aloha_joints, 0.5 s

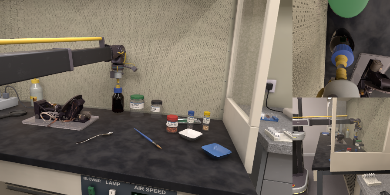R joints -74 95 240 240 0 -96 56, 315 919 150, 0 0 -100, 31 -95 0, 0. Torso joints 652. Camera 613 -92 337, -13 97 -22, 99 14 3
[-1.290, 1.667, 0.240, 0.240, -0.001, -1.667, 0.973, 0.00, 0.652]

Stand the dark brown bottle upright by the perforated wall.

[-1.293, 1.646, 0.244, 0.243, -0.001, -1.647, 0.976, 1.00, 0.652]
